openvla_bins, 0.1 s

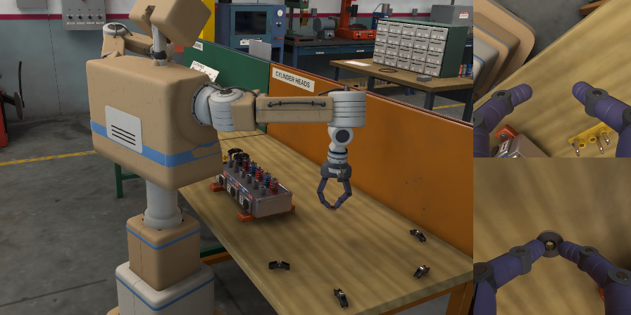R 299 145 1374, -2 93 37, -100 -5 7, 12, tips 0 -15 145, 0 13 146. L -283 -131 1800, -3 93 37, 16 -36 92, 37, tips 0 27 146, 0 -26 146. Base. Camera 750, 3 -93 -37

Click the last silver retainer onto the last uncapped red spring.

116 115 136 128 128 128 0 128 128 128 128 128 128 128 128 128 128 128 128 75 128 128 128 128 128 128 128 128 128
